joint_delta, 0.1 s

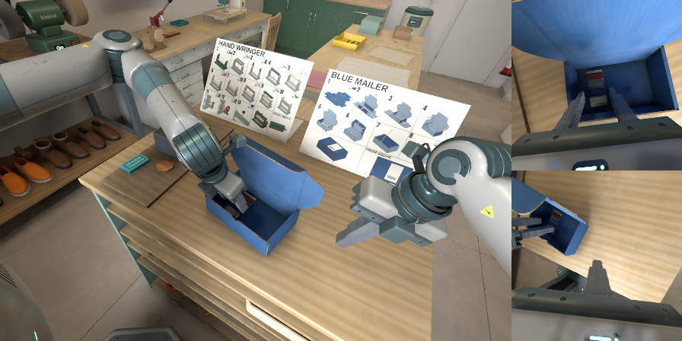R joints 94 60 -86 109 -74 82 -153, 559 -283 151, 0 31 -95, 37 -88 -29, 0. L joints 92 17 -101 121 -116 86 -73, 541 2 47, 37 0 -93, 0 -100 0, 59. Torso joints 709. Base. Camera 231 -298 576, 58 44 -69, 65 -76 6

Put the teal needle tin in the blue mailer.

R499500500500499499500500 L549526533534562517493500
